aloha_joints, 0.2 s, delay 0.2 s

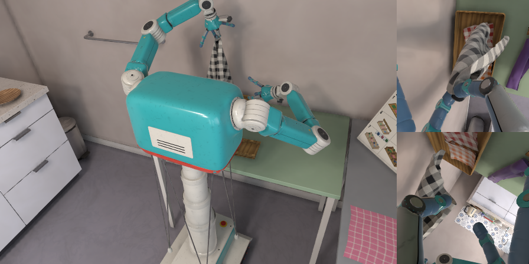R joints 30 45 -25 108 96 -57 -123, 455 -125 242, 18 88 -44, -95 27 15, 42, tips 0 -27 123, 92 0 112, 0 28 123, -92 0 112. L joints 105 40 -57 79 89 -102 116, 520 95 500, 34 -6 -94, -58 -80 -15, 0, tips 0 -5 113, 99 0 106, 0 -17 119, -96 0 108. Torso joints 521. Base. Camera -823 -566 1095, 66 41 -62, 47 -88 -9
[1.830, 0.690, -0.994, 1.385, 1.558, -1.787, 2.021, 0.00, 0.000, -0.005, 0.113, 0.099, 0.000, 0.106, 0.000, -0.017, 0.119, -0.096, 0.000, 0.108, 0.519, 0.790, -0.444, 1.888, 1.676, -1.002, -2.143, 0.33, 0.000, -0.027, 0.123, 0.092, 0.000, 0.112, 0.000, 0.028, 0.123, -0.092, 0.000, 0.112, 0.521, 0.000, 0.000, 0.000]

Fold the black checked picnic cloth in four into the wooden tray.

[1.838, 0.694, -1.010, 1.396, 1.574, -1.773, 2.202, 0.00, 0.000, -0.008, 0.111, 0.098, 0.000, 0.107, 0.000, -0.007, 0.114, -0.096, 0.000, 0.108, 0.478, 0.751, -0.428, 1.871, 1.709, -0.983, -2.291, 0.33, 0.000, -0.027, 0.124, 0.096, 0.000, 0.108, 0.000, 0.028, 0.124, -0.096, 0.000, 0.108, 0.522, 0.000, 0.000, -0.001]
